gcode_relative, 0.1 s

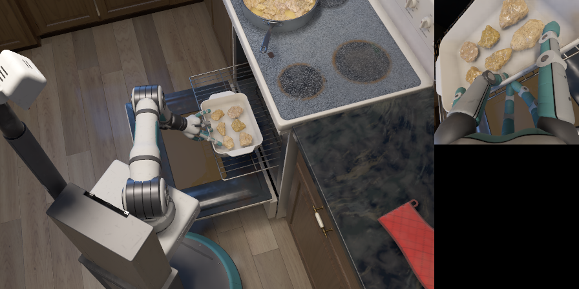R 637 159 552, 51 -52 -69, -49 48 -73, 18, tips 0 -7 145, 94 -34 143, 5 22 149, -6 22 149, -92 -33 144. Camera -311 -507 2332, 43 29 -85, 49 -87 -5

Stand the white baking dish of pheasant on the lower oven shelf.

G91 G1 X6.2 Y-8.3 Z-7.7 A0.0 B0.0 C0.0 S3.0
